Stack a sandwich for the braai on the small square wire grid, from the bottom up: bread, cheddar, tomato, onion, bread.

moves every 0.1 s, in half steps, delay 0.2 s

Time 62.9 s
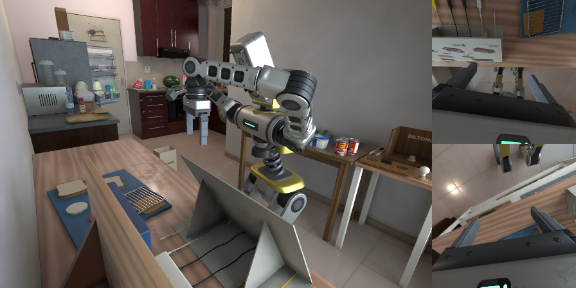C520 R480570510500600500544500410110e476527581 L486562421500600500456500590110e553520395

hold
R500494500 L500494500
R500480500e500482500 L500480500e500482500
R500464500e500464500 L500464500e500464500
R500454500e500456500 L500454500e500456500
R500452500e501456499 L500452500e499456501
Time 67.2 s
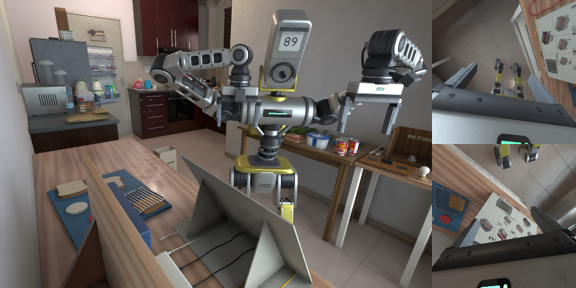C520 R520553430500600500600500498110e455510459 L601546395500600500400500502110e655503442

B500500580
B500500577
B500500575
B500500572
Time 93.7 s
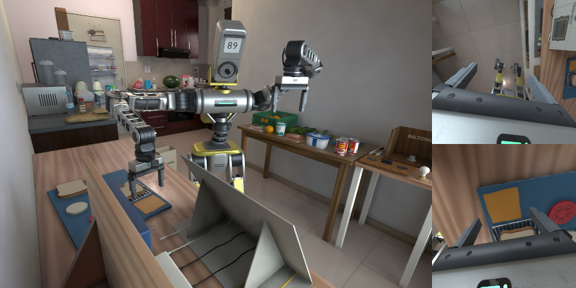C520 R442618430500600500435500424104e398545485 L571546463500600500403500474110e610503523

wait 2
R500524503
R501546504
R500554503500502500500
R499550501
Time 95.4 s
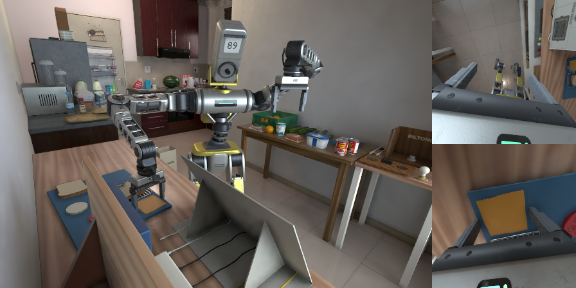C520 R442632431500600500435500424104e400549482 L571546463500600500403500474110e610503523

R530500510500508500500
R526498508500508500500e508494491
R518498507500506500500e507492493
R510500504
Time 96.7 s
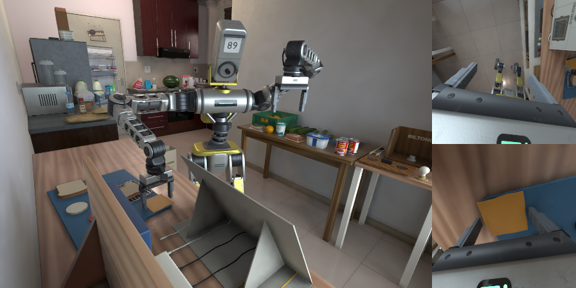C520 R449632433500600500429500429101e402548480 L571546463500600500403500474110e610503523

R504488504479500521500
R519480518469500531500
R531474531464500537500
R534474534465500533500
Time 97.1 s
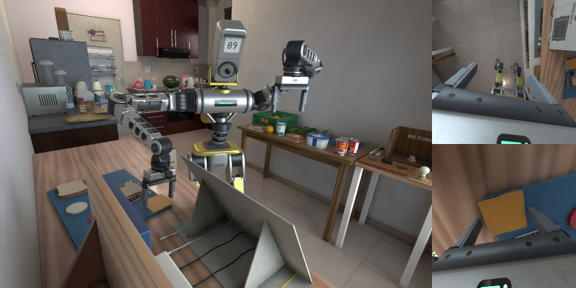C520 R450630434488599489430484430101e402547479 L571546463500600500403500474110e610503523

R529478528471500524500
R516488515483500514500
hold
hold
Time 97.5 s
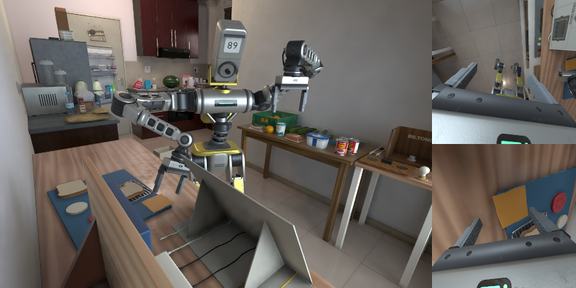C520 R457624440468588466438453437101e410545473 L571546463500600500403500474110e610503523

hold
R499518501501500501460
R497536503501500501460
R499538501500500500460e511510491
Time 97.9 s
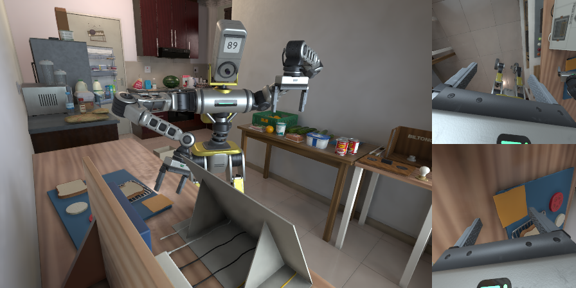C520 R457625440467588466438452438098e411545472 L571546463500600500403500474110e610503523

R497528497500500500460
R493514493
R490506490e487508507
R493502493e487512507
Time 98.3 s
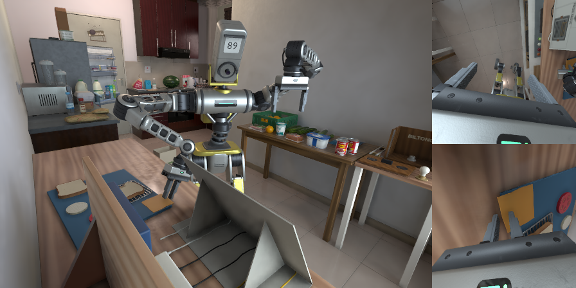C520 R456632440466588466438452438021e413548470 L571546463500600500403500474110e610503523

Re497504503
hold
hold
R500500500500500500497
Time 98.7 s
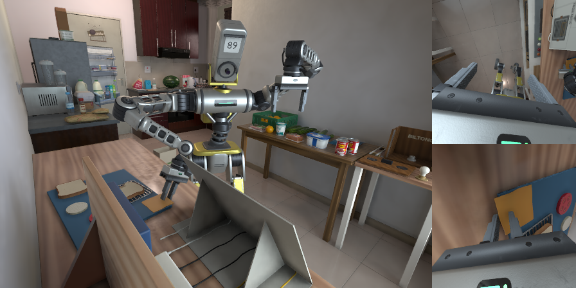C520 R455632439466588466438452437021e412549471 L571546463500600500403500474110e610503523

hold
hold
R500500500500500500497
hold
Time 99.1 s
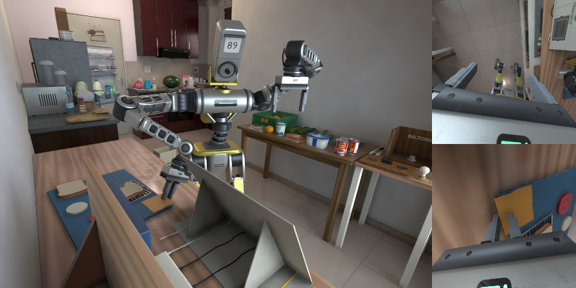C520 R455632439466588466438452437018e412549471 L571546463500600500403500474110e610503523

R500500500500500500497
hold
R500502500500500500497
hold
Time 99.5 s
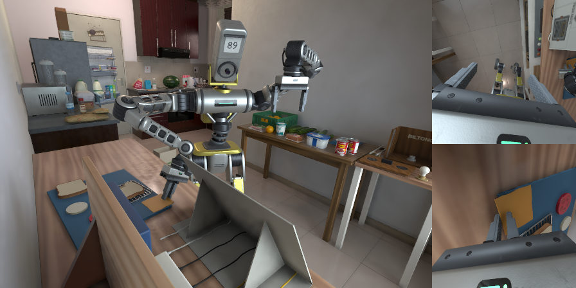C520 R455632439466588466439452438012e412549471 L571546463500600500403500474110e610503523

R500504503501500499497
hold
hold
R501502504
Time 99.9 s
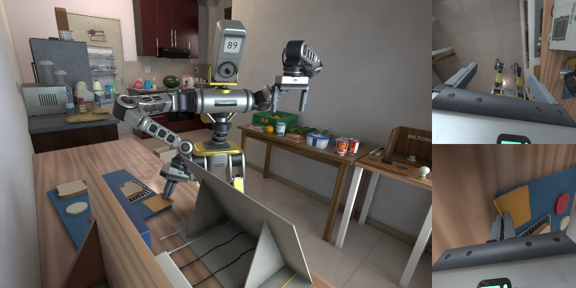C520 R454631439465587465438451438004e412549471 L571546464500600500403500474110e610503523

R499478501
R496446496501502499496
R486418486501510499500
R476404479501518499500
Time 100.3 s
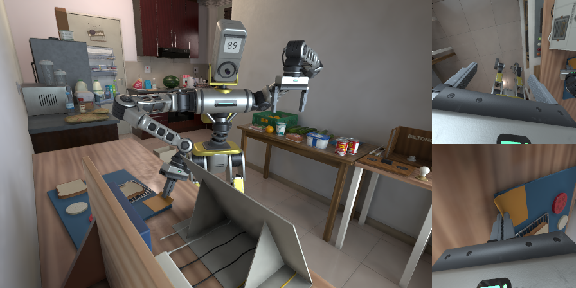C520 R454628439466588466438452438002e411548472 L571546463500600500403500474110e610503523

R463408481500528500500
R453424491499538501509
R442456508500546500500e480484523
R437484522500550500500
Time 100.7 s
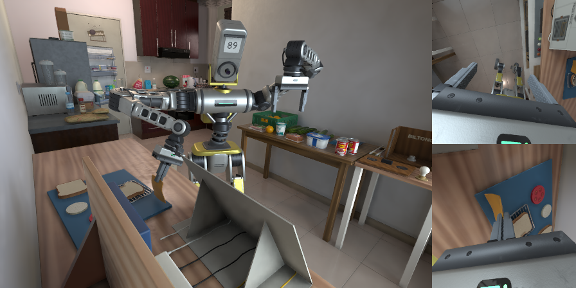C520 R448608435461588472428452449002e405542477 L571546463500600500403500474110e610503523

R435498529501552501500
R437502530501552501500
R438500529499552501500
R438500529499552501500
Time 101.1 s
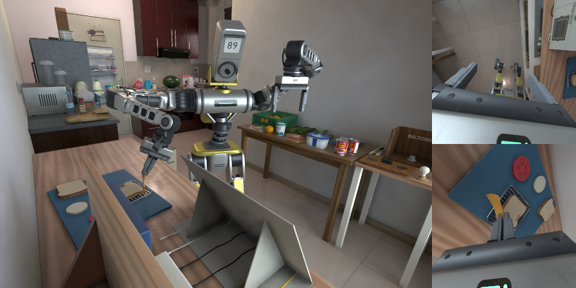C520 R434605440454588489415453479002e400541483 L571546463500600500403500474110e610503523

R438500529501552501500
R438500529501552501500
R438498529500552500500
R441498529500552500500
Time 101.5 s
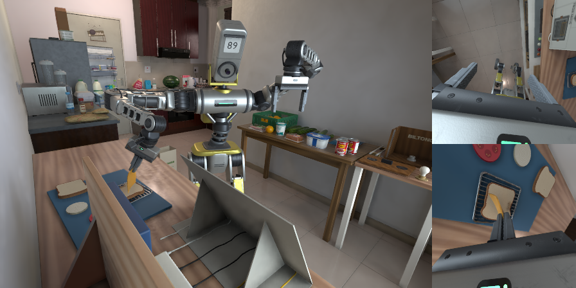C520 R421605446453588508413452514002e395544489 L571546463500600500403500474110e610503523

R447500526500548500500
R454500525500542500500
R466500517500530500500
R479500510501518501500
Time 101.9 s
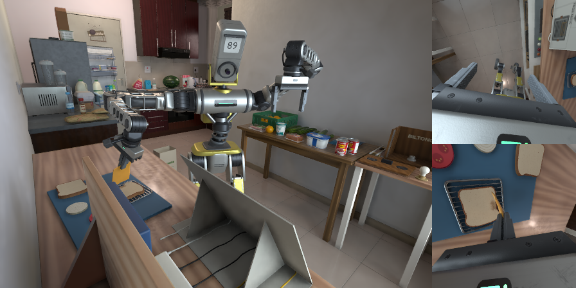C520 R410604452458588523423452542002e390547497 L571546463500600500403500474110e610503523

R490500504501510501500
hold
hold
R500500500
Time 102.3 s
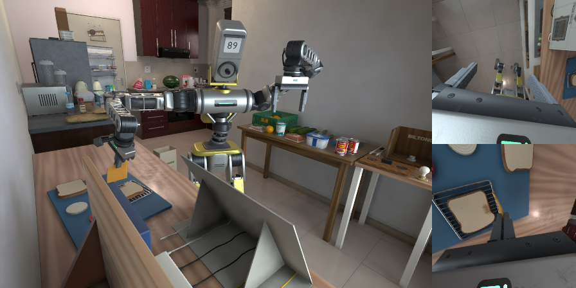C520 R404604455463588530431452554002e389548500 L571546463500600500403500474110e610503523

hold
hold
hold
hold
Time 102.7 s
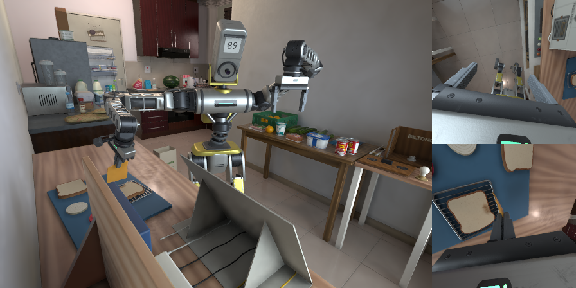C520 R404604455462588530431452554002e389548500 L571546463500600500403500474110e610503523

hold
hold
hold
hold
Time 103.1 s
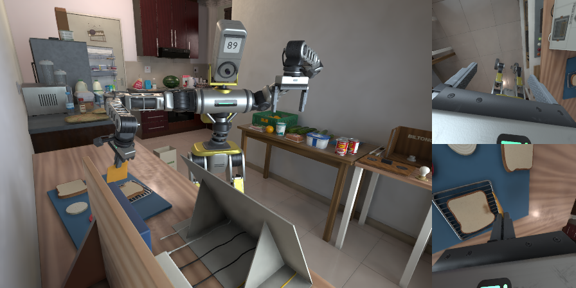C520 R404604455462588530431452554002e389548500 L571546463500600500403500474110e610503523

hold
hold
hold
hold
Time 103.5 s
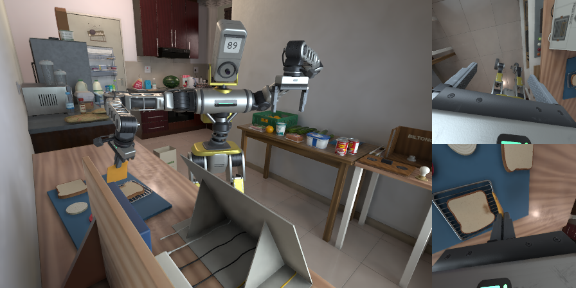C520 R404604455462588530431452554002e389548500 L571546463500600500403500474110e610503523

hold
hold
hold
hold
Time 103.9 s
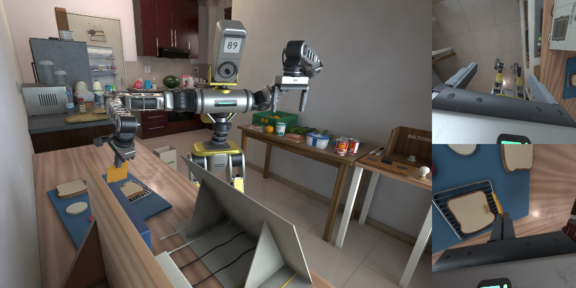C520 R404604455462588530431452554002e389548500 L571546463500600500403500474110e610503523

hold
hold
hold
hold
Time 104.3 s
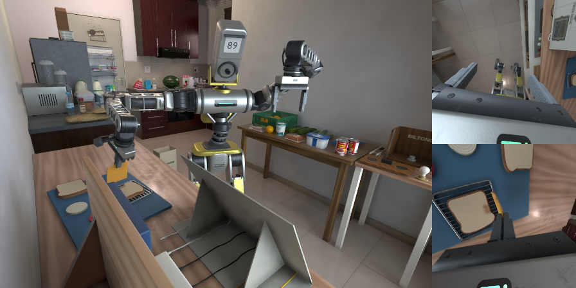C520 R404604455462588530431452554002e389548500 L571546463500600500403500474110e610503523

hold
hold
hold
hold
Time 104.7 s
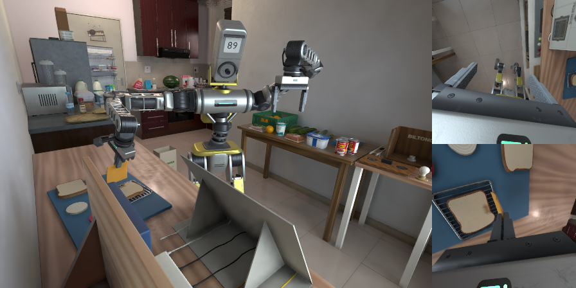C520 R404604455462588530431452554002e389548500 L571546463500600500403500474110e610503523

hold
hold
hold
hold
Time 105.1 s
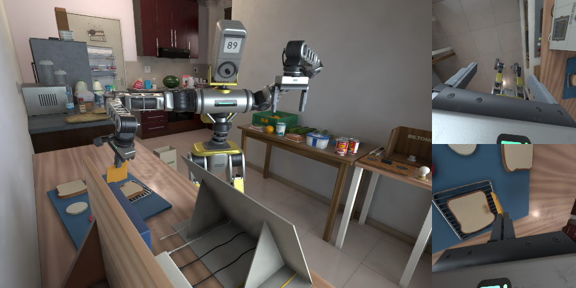C520 R404604455462588530431452554002e389548500 L571546463500600500403500474110e610503523

hold
hold
hold
R500514500
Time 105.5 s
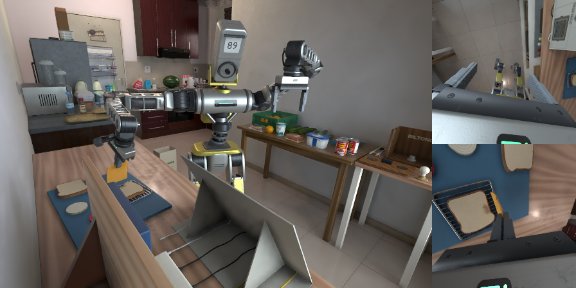C520 R404604455462588530431452554002e389548500 L571546463500600500403500474110e610503523

R503526497499500501500
R518526484
R535518473
R542516468e528486452
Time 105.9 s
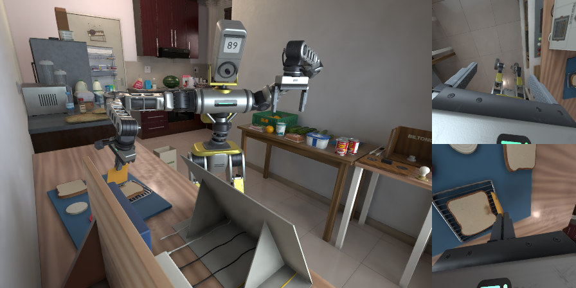C520 R405608454462588530431452554002e389548499 L571546464500600500403500474110e610503523

R541520470e529488453
R535526473499500499500e526488461
R531532477e525494466
R527534478e525506466
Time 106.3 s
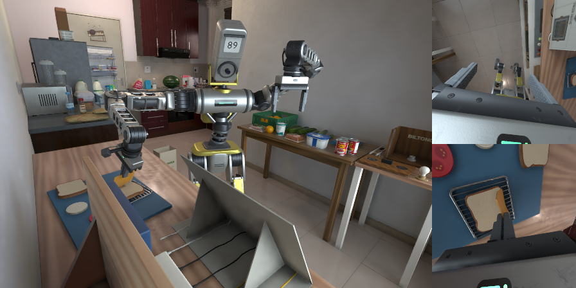C520 R413612447462587530431451554002e394546490 L571546463500600500403500474110e610503523

R522540483e524508470
R515544487
R510542493
R504526496
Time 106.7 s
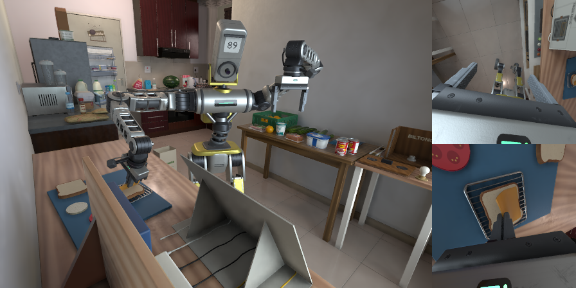C520 R418619444462588530431452554002e400546482 L571546463500600500403500474110e610503523

hold
R500500500
hold
R500500500500500500511
hold
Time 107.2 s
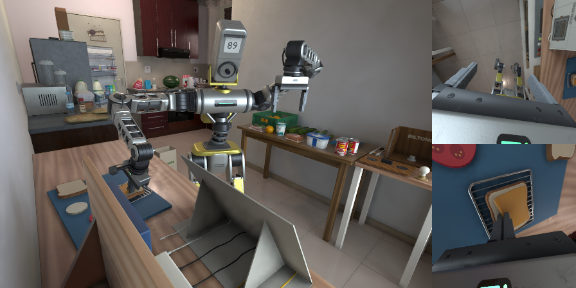C520 R420625442462588529431452554002e402547480 L571546464500600500403500474110e610503523

hold
hold
R501500499
R510498493
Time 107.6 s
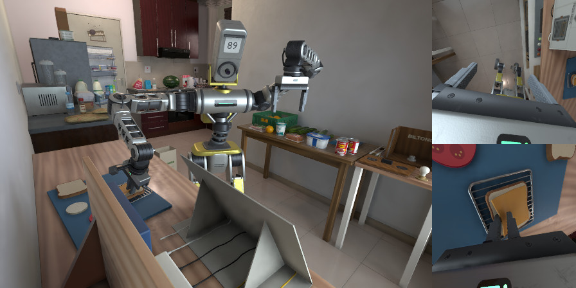C520 R420625442462588529431452554013e402547480 L571546463500600500403500474110e610503523

R518492487499500499500
R520478486493506490500
R515466490484512482500
R510464496480516478500
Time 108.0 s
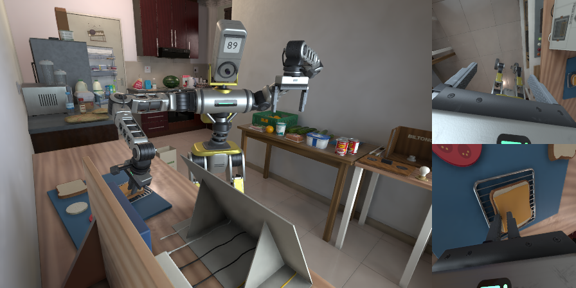C520 R422624441463589529431453555013e403547478 L571546463500600500403500474110e610503523

R506468497483514480500
R503480497490508487500
hold
hold
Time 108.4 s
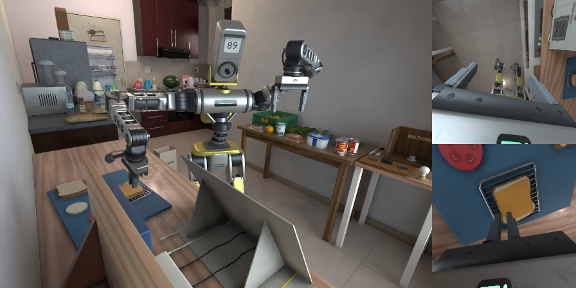C520 R424616439479596519431472567013e397546486 L571546464500600500403500474110e610503523

hold
R487502482497508497540
R474504458493514493540
R464506437489520489540
R457506424484524487540
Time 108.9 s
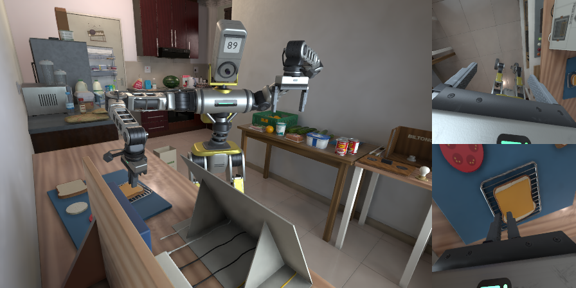C520 R423616438482597519433474569015e396546487 L571546464500600500403500474110e610503523

R452504417481526488500
R451506419481526488500
R457508430481522490500
R467508445486516495500
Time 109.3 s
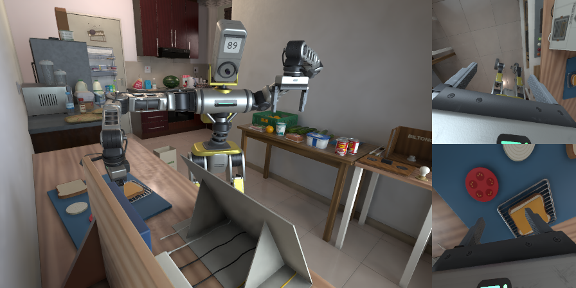C520 R414617422493599511444487582086e398547484 L571546463500600500403500474110e610503523

R480512466491510497500
R491514483496504499500
R496512493497502500500
R499506496
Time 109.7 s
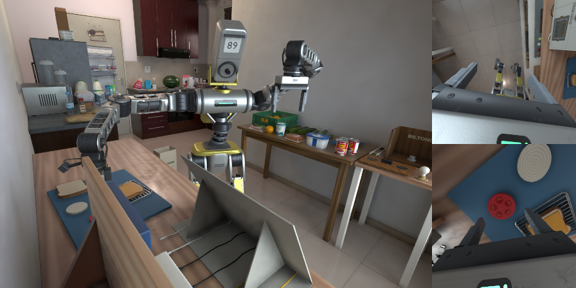C520 R407620410499600501455499589086e402549480 L571546463500600500403500474110e610503523

hold
R500502500
hold
hold
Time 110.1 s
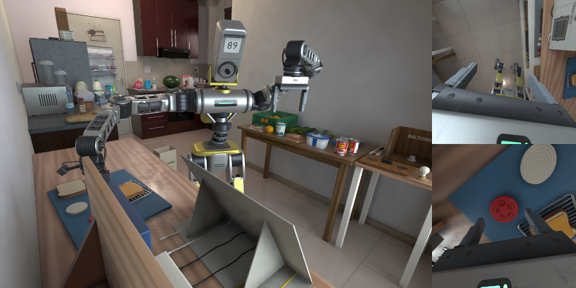C520 R406621409500600500456500590086e403549479 L571546463500600500403500474110e610503523

hold
R500518500
R501534501
R501540501
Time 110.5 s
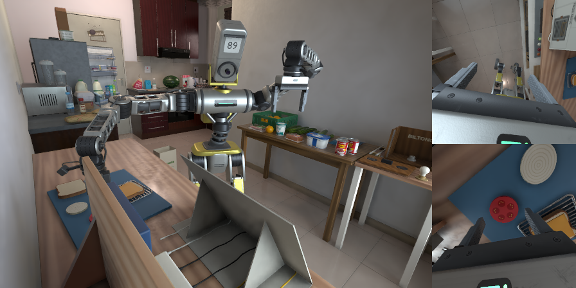C520 R406622409499600500456500590086e403550479 L571546463500600500403500474110e610503523

R501536499499500499500
R501526499
R500516500
R499508501
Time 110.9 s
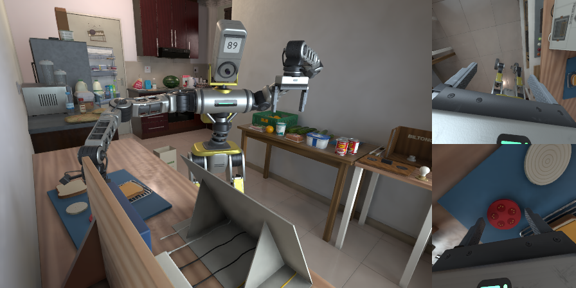C520 R407630409500600500456500590086e404552478 L571546463500600500403500474110e610503523

hold
R500500500
hold
R500500500500500500482
hold
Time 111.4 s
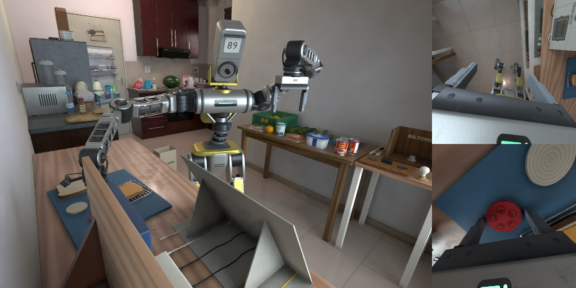C520 R406631409500600500456500590086e404553478 L571546463500600500403500474110e610503523

hold
hold
R500498500
R500482500e499484499
R500462503e492478506
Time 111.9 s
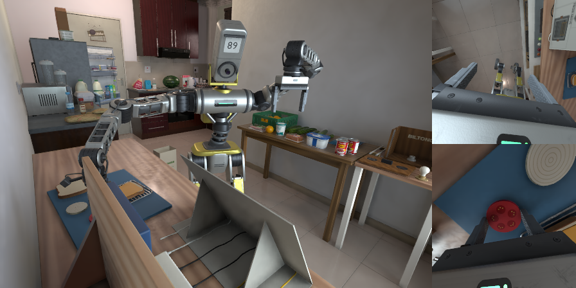C520 R406631409500600500456500590069e404553478 L571546463500600500403500474110e610503523

R503446517500506500500
R506442537500512500500
R512458562500518500500
R517482586501524499500
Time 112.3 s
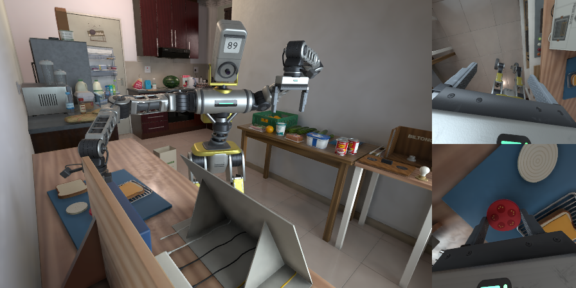C520 R407623412500600499459500591069e402549480 L571546463500600500403500474110e610503523

R518498596501528499500
R518500596500530500500
R517504595500528500500
R517508586501526499500
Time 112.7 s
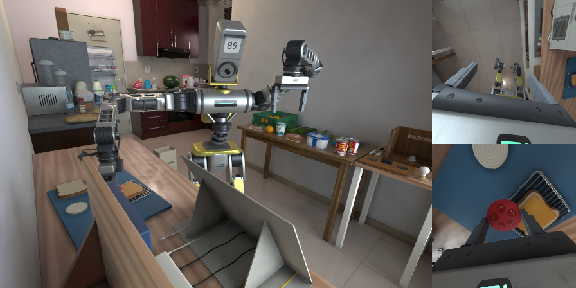C520 R410619430500600499476501597069e391549496 L571546463500600500403500474110e610503523

R512520562503518500500
R506530534503510500500
R503530514
R501522504
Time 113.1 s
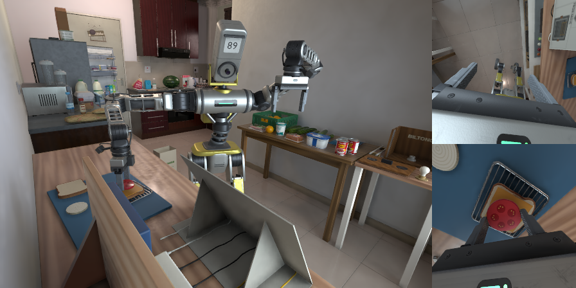C520 R414622446500600500492500600069e385552510 L571546464500600500403500474110e610503523

R501512501500500500500
R500504500
hold
hold
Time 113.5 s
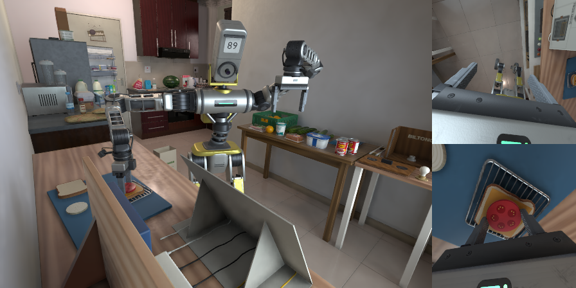C520 R414626447500600500494500600069e385552511 L571546463500600500403500474110e610503523

R500500500500500500511
hold
hold
hold
R499486499
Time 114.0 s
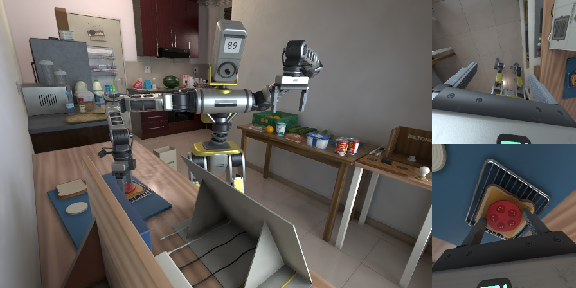C520 R414626447500600500494500600080e385552511 L571546463500600500403500474110e610503523

R496464496
R477456480
R449468458
R429484441
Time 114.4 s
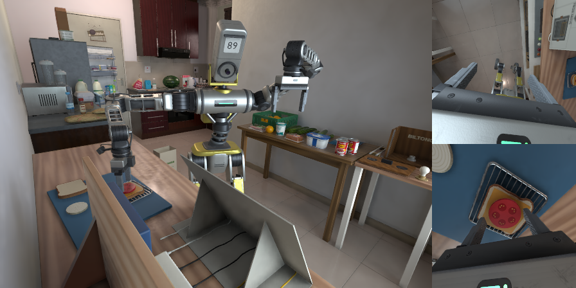C520 R413621446500600500493500600080e385552511 L571546463500600500403500474110e610503523

R419496435
R419500432
R419502432
R424504437e530486437 Le501500501
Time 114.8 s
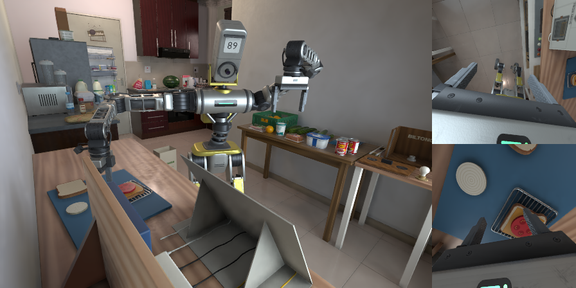C520 R397618434500600500494500600080e387551505 L571546463500600500403500474110e610503523

R436508448
R453508462
R474516481
R489514492
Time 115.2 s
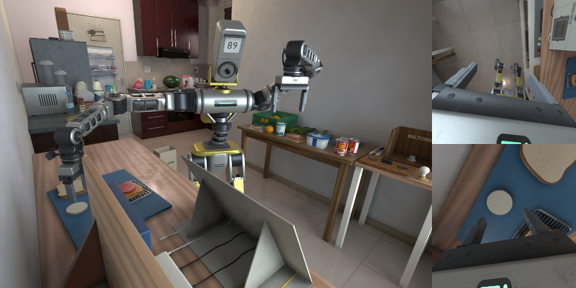C520 R382619421500600500493500600080e393548492 L571546463500600500403500474110e610503523

R496510496
R497504497
R499502499
hold
